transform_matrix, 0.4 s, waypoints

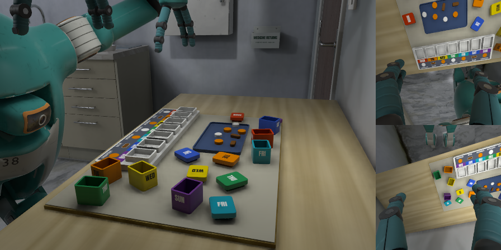R 374 -35 306, 0 0 -100, 0 100 0, 126, tips 0 -75 146, 12 74 147, -12 74 147. L 330 338 241, 0 0 -100, 0 -100 0, 126, tips 0 75 145, 12 -74 147, -12 -74 147. Base. Camera 766 -376 310, -47 82 -33, 87 48 -3
right matrix: -1.000 0.002 -0.003 0.374 0.002 1.000 0.000 -0.035 0.003 0.000 -1.000 0.306; gripper: 0.126; thumb: 0.000 -0.075 0.146; index: 0.012 0.074 0.147; middle: -0.012 0.074 0.147
left matrix: 1.000 0.000 -0.003 0.330 0.000 -1.000 -0.001 0.338 -0.003 0.001 -1.000 0.241; gripper: 0.126; thumb: 0.000 0.075 0.145; index: 0.012 -0.074 0.147; middle: -0.012 -0.074 0.147
base: 0.000 0.000 0.000

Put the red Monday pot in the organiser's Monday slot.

right matrix: -1.000 0.002 0.000 0.370 0.002 1.000 0.001 -0.036 0.000 0.001 -1.000 0.307
left matrix: 1.000 0.000 0.000 0.326 0.000 -1.000 0.000 0.337 0.000 0.000 -1.000 0.242
base: -0.065 -0.002 -0.167
